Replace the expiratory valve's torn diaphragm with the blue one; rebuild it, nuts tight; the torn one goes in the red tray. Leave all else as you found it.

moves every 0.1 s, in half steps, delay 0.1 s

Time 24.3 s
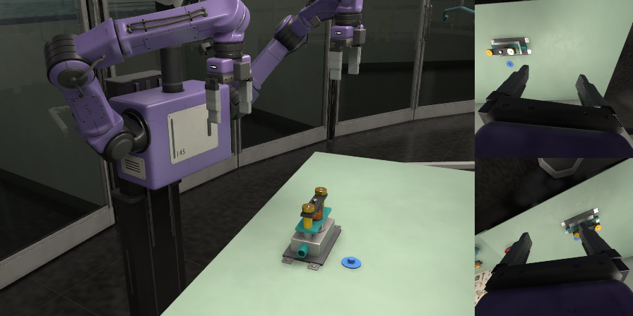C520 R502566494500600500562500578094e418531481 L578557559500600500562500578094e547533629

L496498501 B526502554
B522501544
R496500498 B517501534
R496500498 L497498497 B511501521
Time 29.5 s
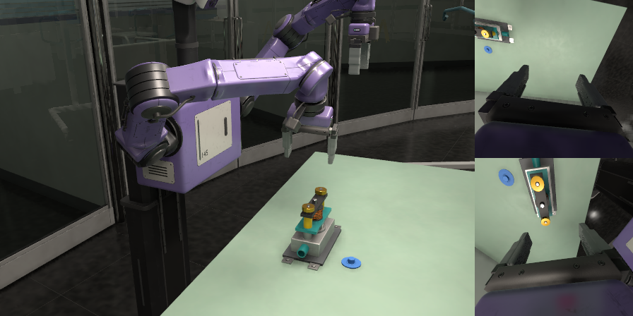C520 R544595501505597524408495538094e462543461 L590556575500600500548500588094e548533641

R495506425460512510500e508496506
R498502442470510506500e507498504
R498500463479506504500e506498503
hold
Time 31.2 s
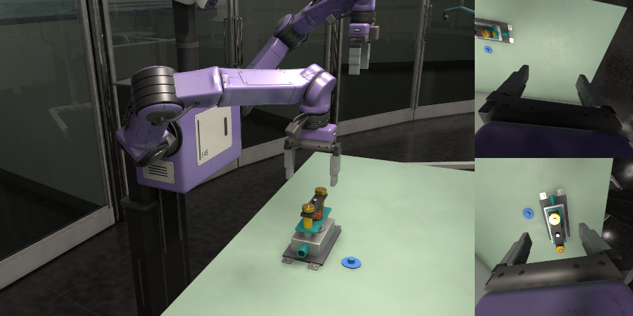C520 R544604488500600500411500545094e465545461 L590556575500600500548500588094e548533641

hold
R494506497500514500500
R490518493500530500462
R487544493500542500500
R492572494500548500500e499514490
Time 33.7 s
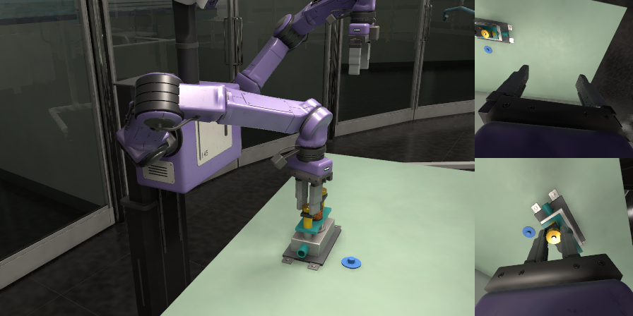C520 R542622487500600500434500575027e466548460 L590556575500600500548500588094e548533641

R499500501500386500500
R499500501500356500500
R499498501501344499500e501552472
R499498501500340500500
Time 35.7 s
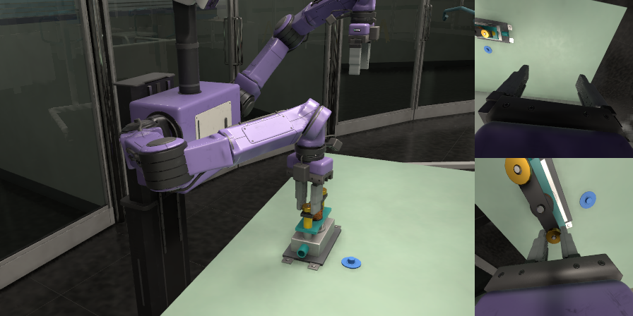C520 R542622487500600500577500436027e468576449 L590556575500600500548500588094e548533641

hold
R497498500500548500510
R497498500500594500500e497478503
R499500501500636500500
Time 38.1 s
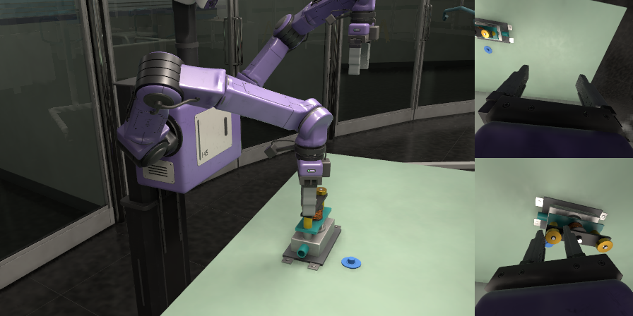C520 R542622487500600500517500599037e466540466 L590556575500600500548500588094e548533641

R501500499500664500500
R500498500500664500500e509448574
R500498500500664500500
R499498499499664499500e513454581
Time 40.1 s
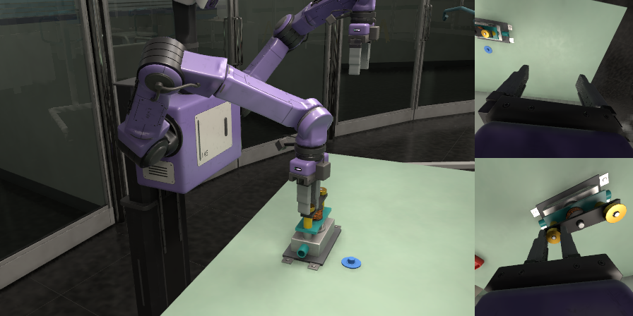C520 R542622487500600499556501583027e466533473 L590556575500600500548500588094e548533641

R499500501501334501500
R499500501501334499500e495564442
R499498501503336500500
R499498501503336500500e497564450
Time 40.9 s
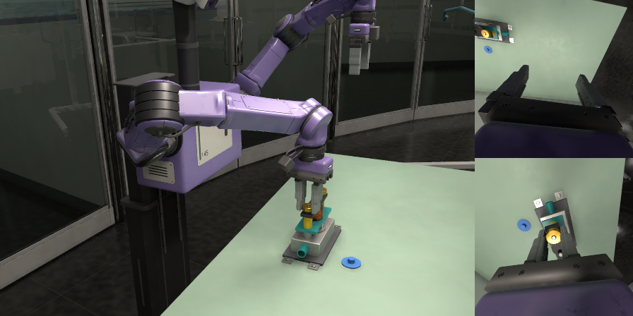C520 R542622487500600500411500546027e465550458 L590556575500600500548500588094e548533641

R499498501500336500500
R499498501500336500500e502552476
R499498501500336500500
R499498501500334500500
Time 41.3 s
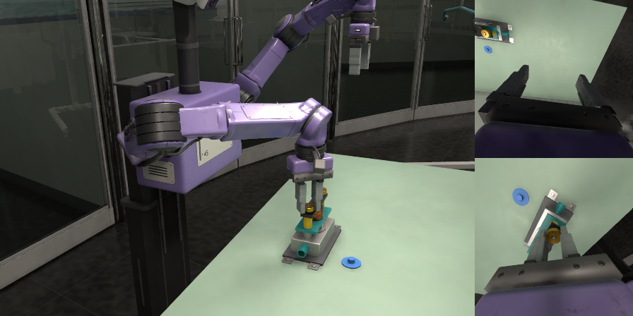C520 R542622487500600500406500465027e466558454 L590556575500600500548500588094e548533641

R499498501500334500500e502550482
R499498501500334500500
R499498501500336500500
R499498501500336500500e506548489
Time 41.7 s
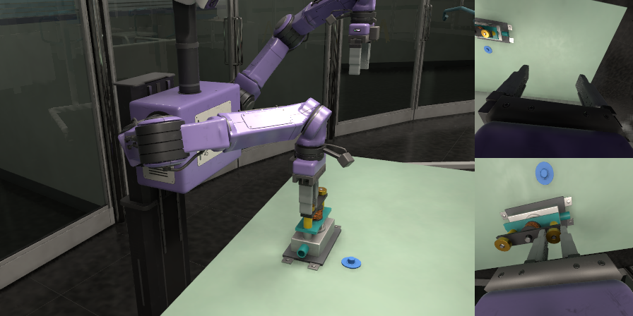C520 R542622487500600500464500407027e467565451 L590556575500600500548500588094e548533641

R499498501500336500500
R499498501500336500500
R497498500500344500500e507546493
R497498500500382500500
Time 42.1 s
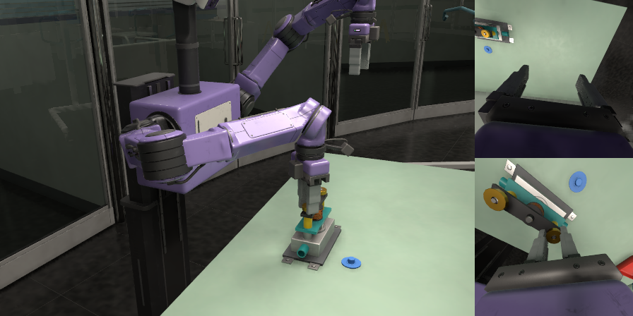C520 R542622487500600500545500411027e467572450 L590556575500600500548500588094e548533641

R497498500500428500500
R497498500500466500500
hold
hold
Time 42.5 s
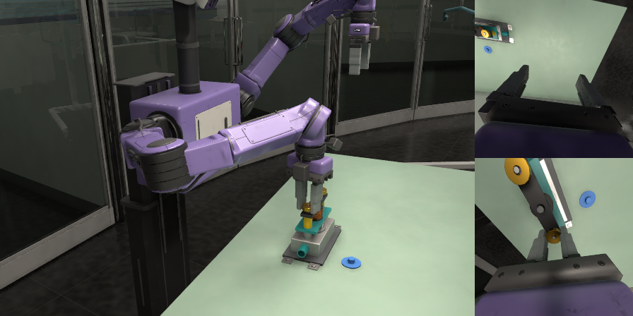C520 R542622487500600500577500436027e468576449 L590556575500600500548500588094e548533641

hold
hold
R497500500500500500500
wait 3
R497500500500548500510
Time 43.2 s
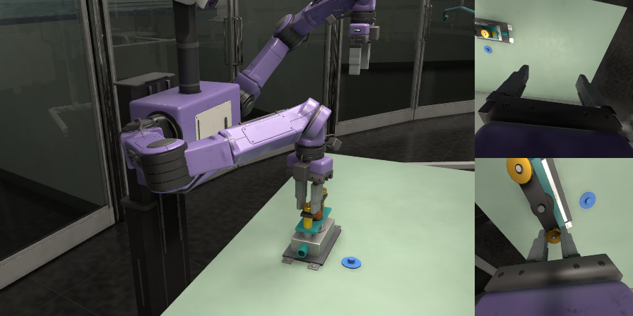C520 R542622487500600500578500437027e468577449 L590556575500600500548500588094e548533641

R497500500500596500500
R500498500500638500500e494460505
R500498500500656500500
R501498501500662500500
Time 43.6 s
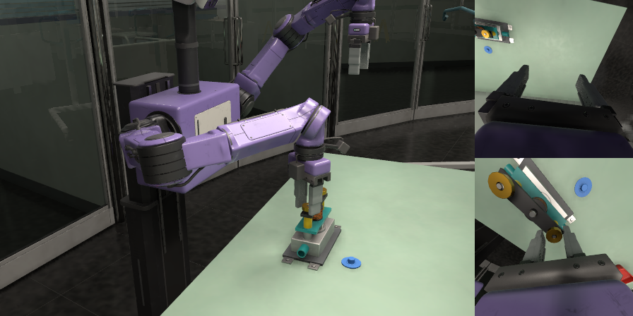C520 R542622487500600500544500410037e467573449 L590556575500600500548500588094e548533641

R500500500500664500500e494458508
R500500500500664500500
R499500499500664500500
R500500500500664500500e494456514
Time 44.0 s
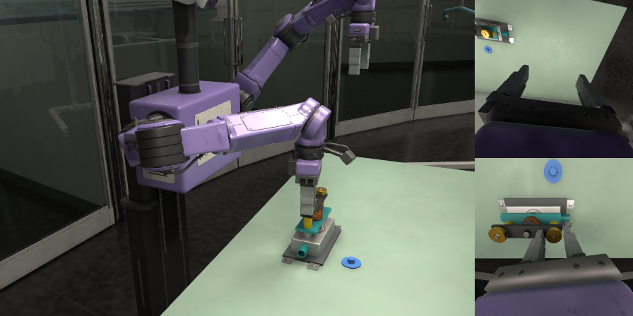C520 R542622487500600500463500407037e467567451 L590556575500600500548500588094e548533641

R500500500500664500500
R500500500500664500500
R500498500500664500500e495454518
R500498500500664500500
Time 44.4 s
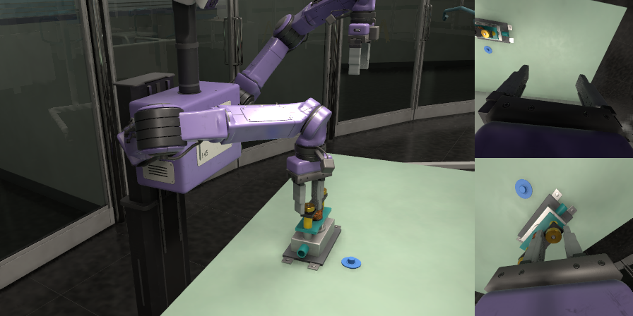C520 R542622487500600500406500465037e466560453 L590556575500600500548500588094e548533641

R500498500500664500500
R500500500500666500500e496450525
R500500500500666500500
R500500500500666500500
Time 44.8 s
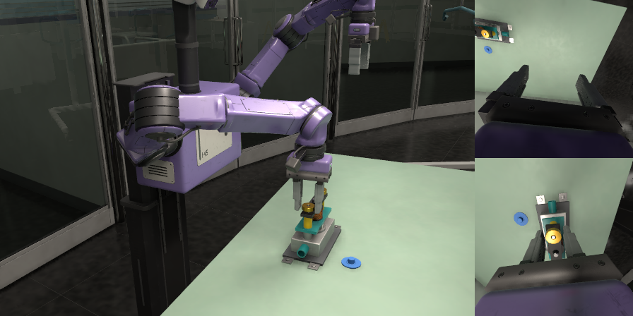C520 R542622487500600500417500555037e465551457 L590556575500600500548500588094e548533641

R500500500500664500500e499446537
R499498499500664500500
R499498499500664500500
R499498499500664500500e501444551
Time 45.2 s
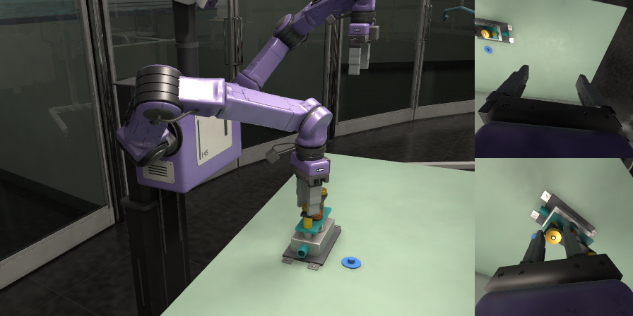C520 R542622487500600500475500597037e465545462 L590556575500600500548500588094e548533641

R500500500500664500500
R500500500500664500500e505446561
R500500500500664500500
R501498499500664500500e510448572
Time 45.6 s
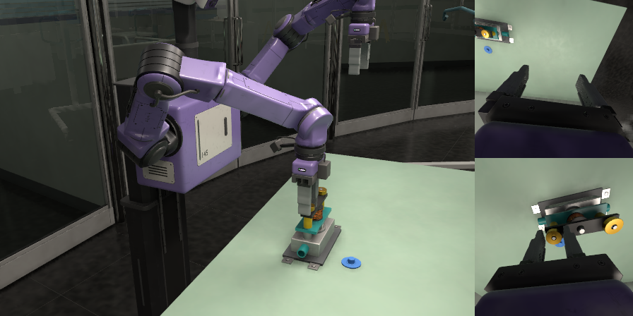C520 R542622487500600500555500583037e466536470 L590556575500600500548500588094e548533641

R500498497500664500500
R501498499500664500500e513456581
R499500499500664500500
R500500500500664500500e516464587
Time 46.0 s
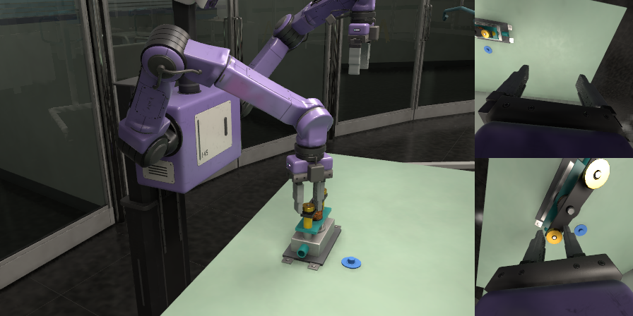C520 R542622487500600500599500515037e468528481 L590556575500600500548500588094e548533641

R500500500500658500500
R500498500500618500500
R501500499500564500486
R499498499499486499500e496502490
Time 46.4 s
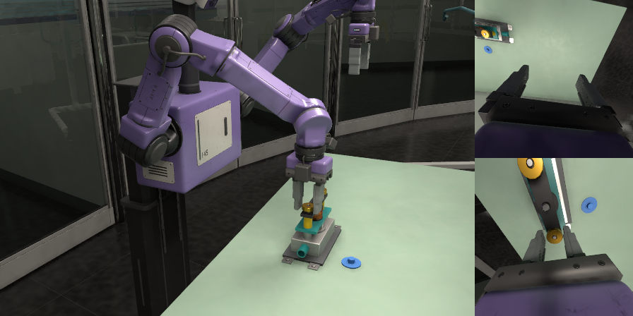C520 R542622487500600500581500441037e471523495 L590556576500600500548500588094e548533641

R499500499500420500500
R497500500500372500500e481524424
R497500500500348500500
R497500500500338500500e483540409
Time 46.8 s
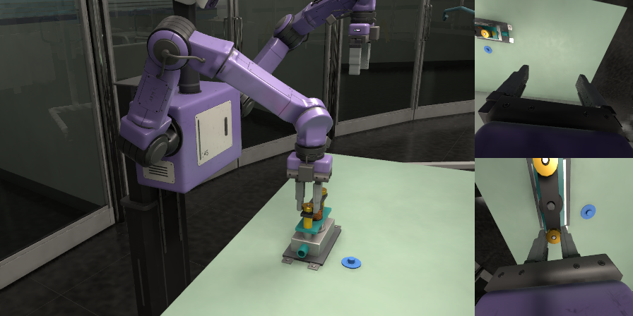C520 R542622487500600500596500473027e470524491 L590557575500600500548500588094e548533641

R497500500500334500500
R497500500500334500500e486552412
R499500499500334500500
R499500499500334500500e488560420
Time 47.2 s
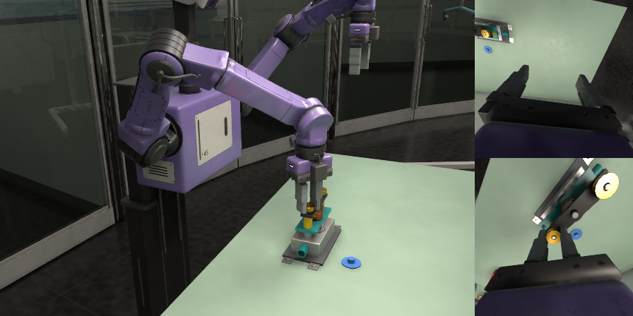C520 R542622487500600500585500553027e467530478 L590556575500600500548500588094e548533641

R500500500500334500500
R500500500500334500500
R500500500500334500500e495562439
R500500500500334500500
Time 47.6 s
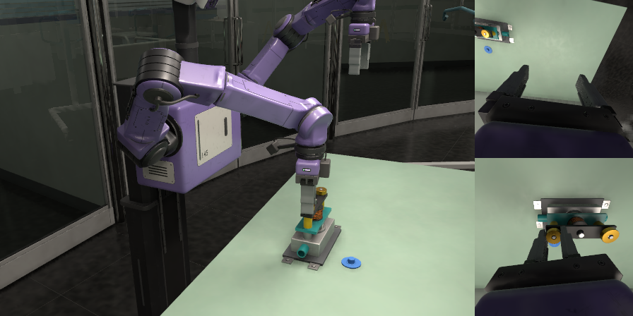C520 R542622487500600500517500599027e466538468 L590556575500600500548500588094e548533641

R499500501500334500500
R499500501500336500500e499562455
R499500501500336500500
R499500501501336501500
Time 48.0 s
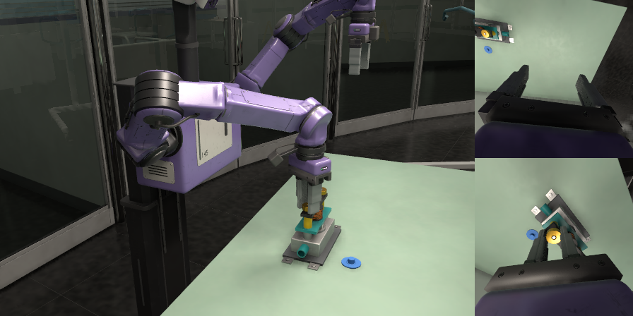C520 R542622487500600499438501578027e465547460 L590556575500600500548500588094e548533641

R499500501501334501500e502558468
R499500501501334501500
R499498501500336500500
R499498501500336500500e502554476
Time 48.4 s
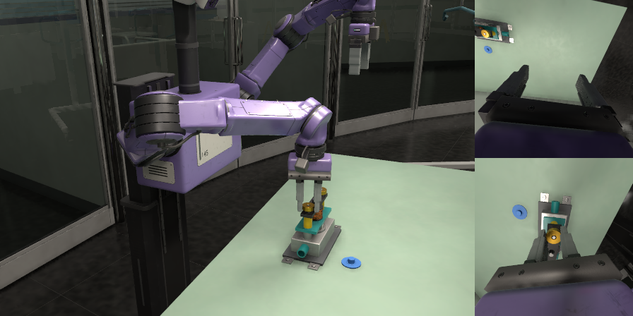C520 R542622487500600500400500506027e466555455 L590556575500600500548500588094e548533641

R499498501500336500500
R499498501500334500500
R499498501500336500500e508550485
R499498501500336500500
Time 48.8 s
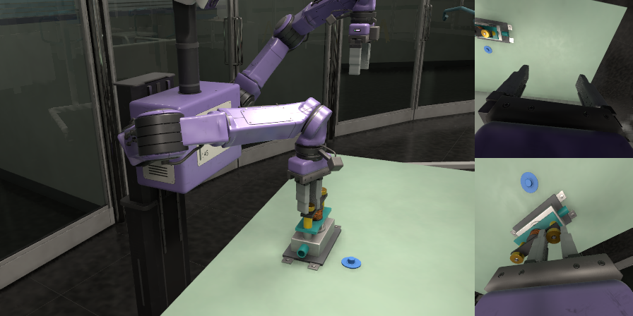C520 R542621487500600500429500430027e466562452 L590556575500600500548500588094e548533641

R499498501500336500500
R497498500500334500500
R497498500500334500500e505546490
R497498500500336500500
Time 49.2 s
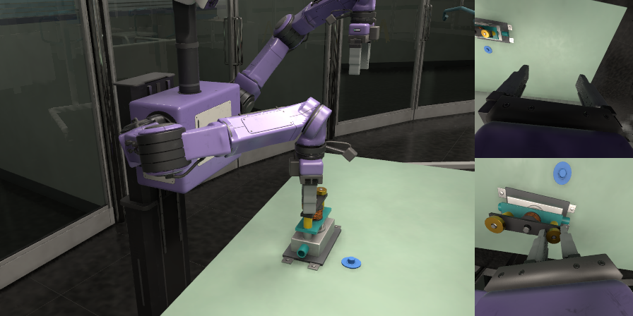C520 R542621487500600500504500400027e467569450 L590556575500600500548500588094e548533641

R497498500500344500500
R497498500500382500500
hold
R497500500500466500500
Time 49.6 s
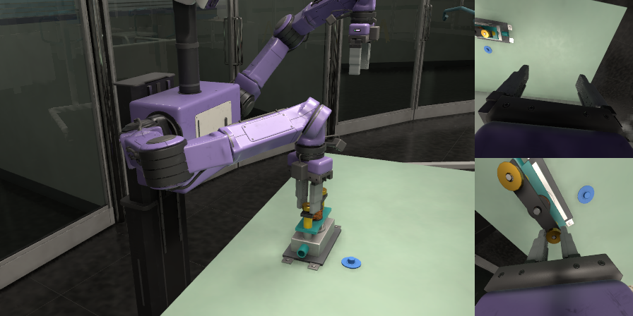C520 R542621487500600500571500430027e468575449 L590556575500600500548500588094e548533641

hold
hold
hold
hold
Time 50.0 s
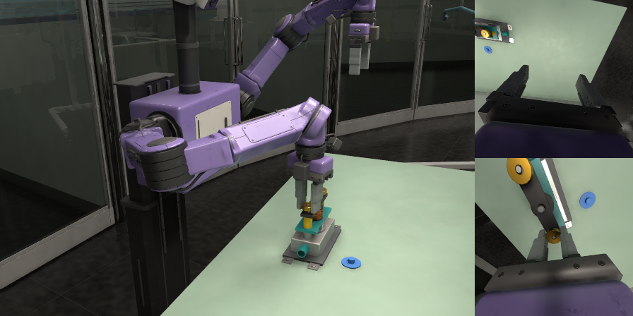C520 R542621487500600500577500437027e468576449 L590556575500600500548500588094e548533641

R499500499500500500500
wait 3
R497500500500548500510
R497500500500596500500
R497500500500638500500e494462505
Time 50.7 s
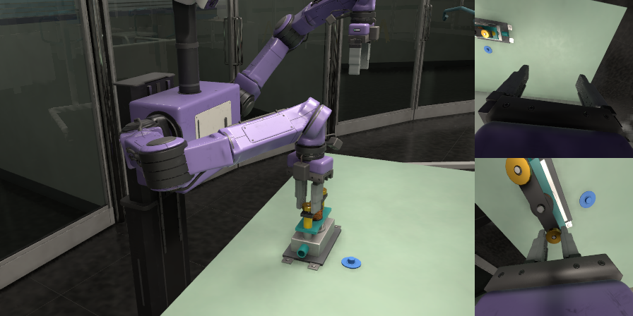C520 R542622487500600500573500431037e468576449 L590556575500600500548500588094e548533641

R500498500500656500500
R500498500500662500500
R500500500500664500500e493456510
R500500500500664500500
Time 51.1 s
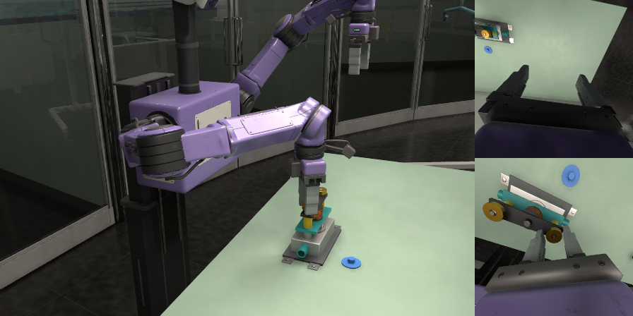C520 R542621487500600500504500400037e467570450 L590556575500600500548500588094e548533641

R500500500500664500500
R500498500500664500500e498456516
R500498500500664500500
R500500500500664500500
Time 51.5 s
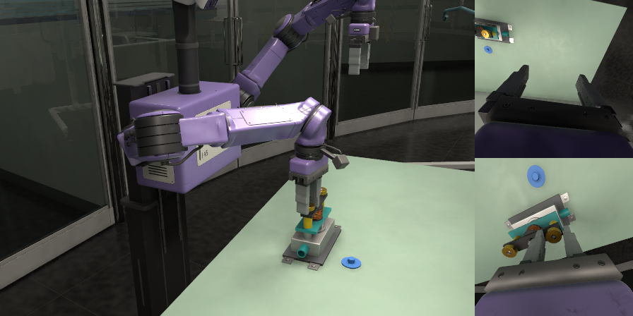C520 R542621487500600500429500430037e466563452 L590556575500600500548500588094e548533641

R499500499500664500500e495452521
R500500500500664500500
R499500499500666500500e496452525
R500498500500666500500
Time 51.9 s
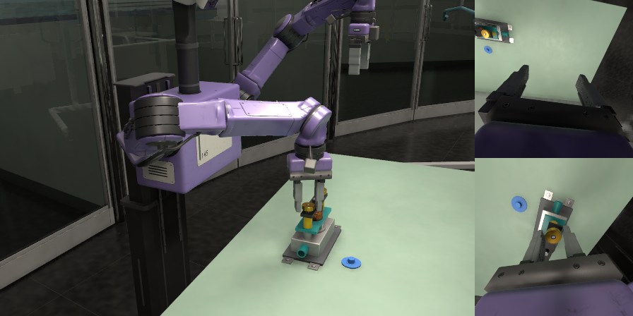C520 R542621487500600500400500506037e465556455 L590556575500600500548500588094e548533641

R500498500500666500500
R500498500500664500500e499446534
R500500500500664500500
R500500500500664500500
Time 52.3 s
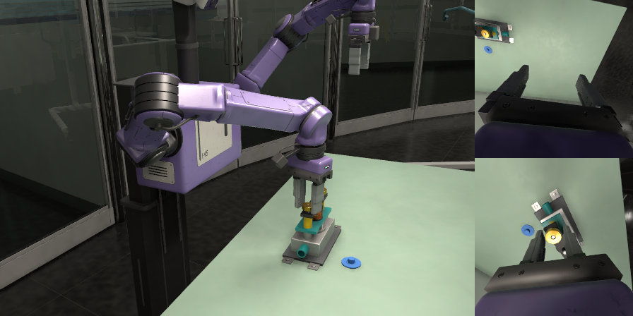C520 R542621487500600500438500579037e465548460 L590556575500600500548500588094e548533640

R499500499500664500500e501444548
R499500499500664500500
R499498499500664500500
R500498500500664500500e505446564
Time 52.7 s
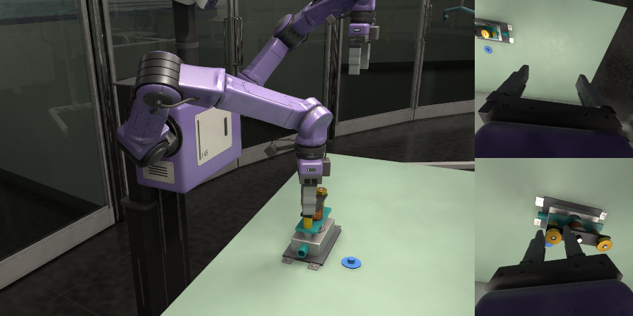C520 R542621487500600500517500599037e466539466 L590556575500600500548500588094e548533641

R501498499500664500500
R501500499500664500500
R501500499500664500500e512452580
R499500499499666499500
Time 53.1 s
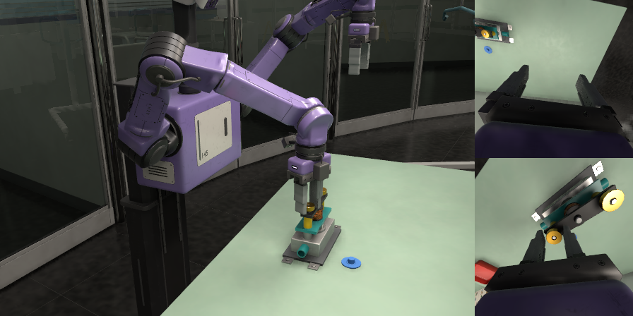C520 R542621487499600500584500554037e467531476 L590556575500600500548500588094e548533641

R500498500499664499500e514462583
R499498499499664499500
R500498500500656500500
R500500497500618500500
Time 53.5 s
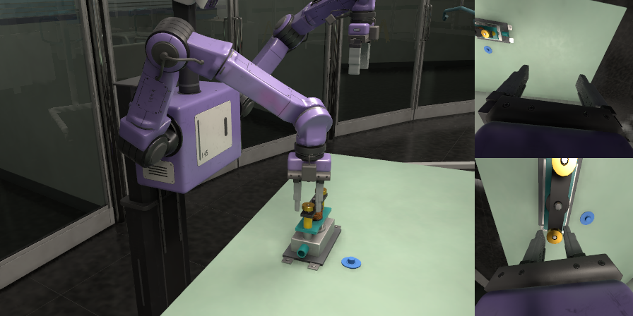C520 R542621487500600500596500473037e469525489 L590556575500600500548500588094e548533641

R501500499500564500486
R500500500500486500500e496502487
R500500500500420500500
R499500501500372500500
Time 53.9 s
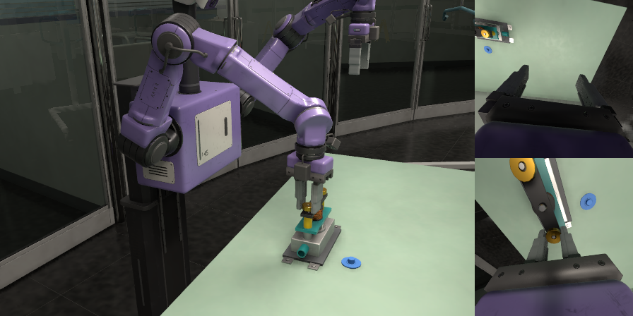C520 R542621487500600500583500444027e471523497 L590556576500600500548500588094e548533641

R499500501500348500500e480530412
R499500501500338500500
R499500501501336499500
R499500501503334500500e484550410
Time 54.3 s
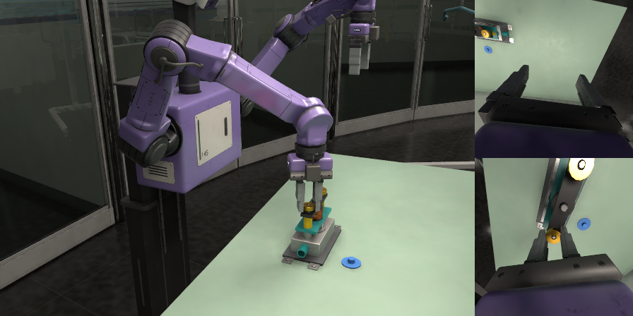C520 R542621487500600499599500515027e469526486 L590556575500600500548500588094e548533641

R499500501501334501500
R499498501501334501500e488558418
R499498501500334500500
R499498501500334500500
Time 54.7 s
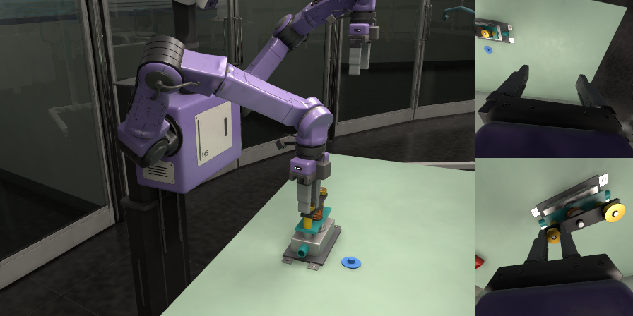C520 R542621487500600500555500583027e466533474 L590556575500600500548500588094e548533641

R499498501500334500500e493562438
R499498501500336500500
R499498501500336500500
R499498501500336500500e499562452
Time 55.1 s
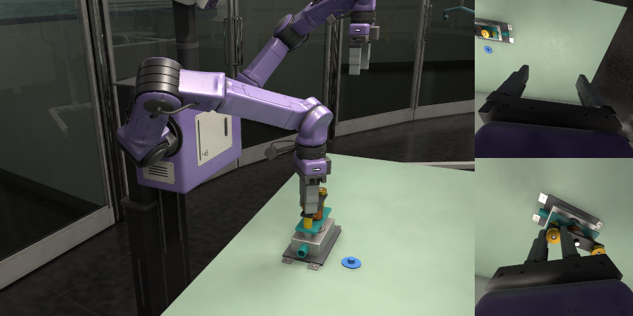C520 R542621487500600500475500597027e465542464 L590556575500600500548500588094e548533641

R499498501500336500500
R499498501500336500500
R499498501500336500500e501558466
R499498501500336500500
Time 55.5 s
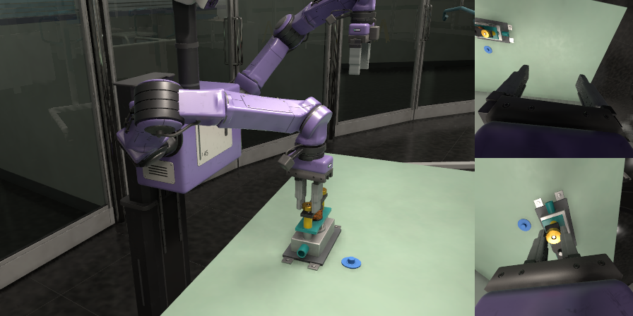C520 R542621487500600500411500546027e465550458 L590556575500600500548500588094e548533641

R499498501500334500500
R499498501500334500500e504552477
R499498501500334500500
R499498501500336500500
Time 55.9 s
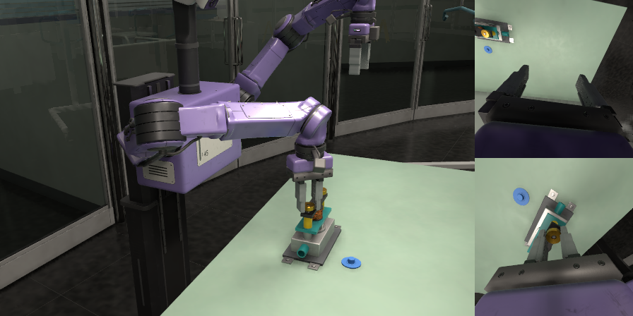C520 R542621487500600500406500465027e466558454 L590556575500600500548500588094e548533641

R499498501500336500500e506550483
R499498501500336500500
R499498501500336500500
R499498501500336500500e505548487
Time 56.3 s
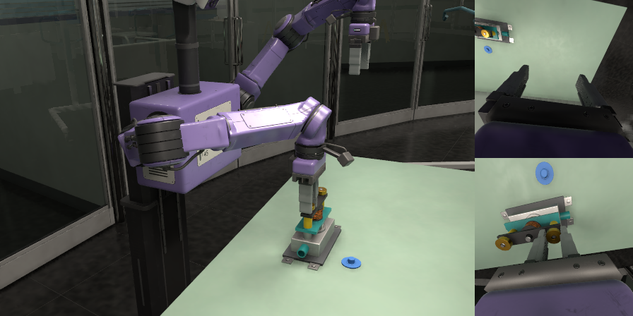C520 R542621487500600500463500407027e466565451 L590556575500600500548500588094e548533641

R499498501500336500500
R499498501500336500500
R499498501500342500500e507544493
R497498500500382500500
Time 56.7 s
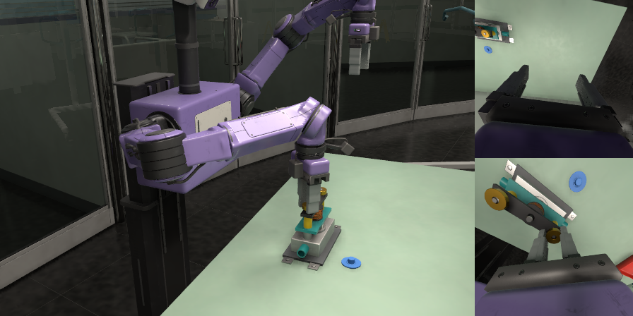C520 R542621487500600500544500410027e467572450 L590556575500600500548500588094e548533641

R497498500500426500500
hold
hold
hold
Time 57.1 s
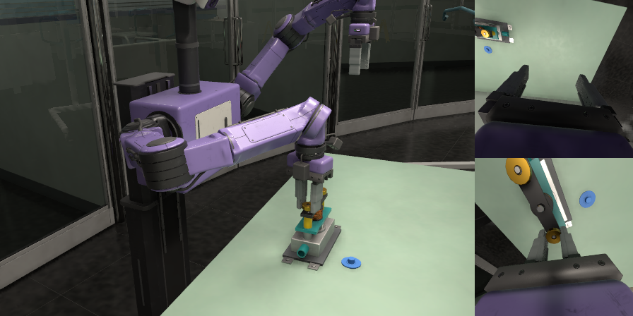C520 R542621487500600500577500436027e468576449 L590556575500600500548500588094e548533641

hold
hold
R499500501500500500500
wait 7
R500500500500508500510
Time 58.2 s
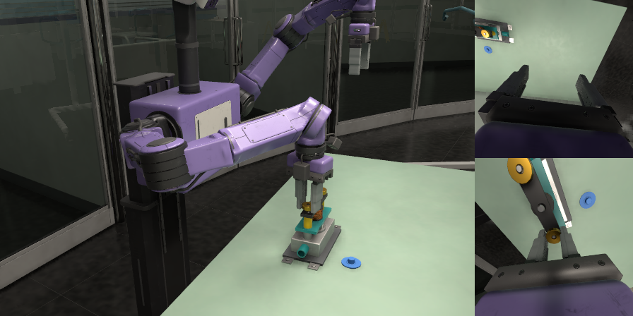C520 R542621487500600500578500437027e468576449 L590556575500600500548500588094e548533641

R499498501500548500500
R499498501500594500500
R500498500500634500500e494462505
R500500500500654500500
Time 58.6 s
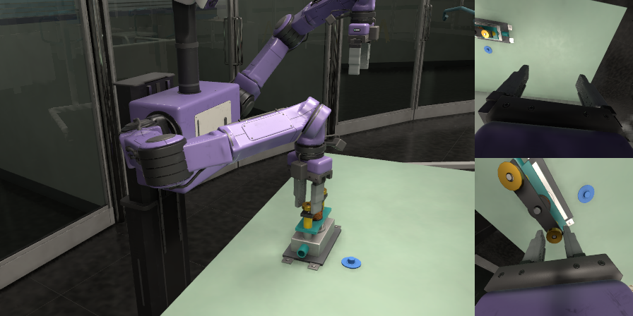C520 R542621487500600500560500420037e468574449 L590556575500600500548500588094e548533641

R499500499500660500500
R499500499500664500500e491458508
R499498499500664500500
R500498500500664500500
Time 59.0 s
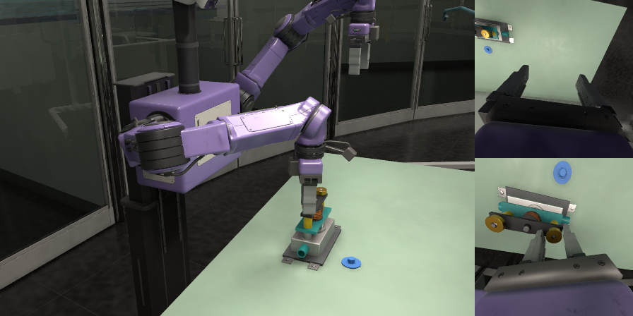C520 R542621487500600500473500404037e467566451 L590556575500600500548500588094e548533641

R500498500500664500500e495454515
R500500500500664500500
R500500500500664500500
R500500500500664500500e497454520
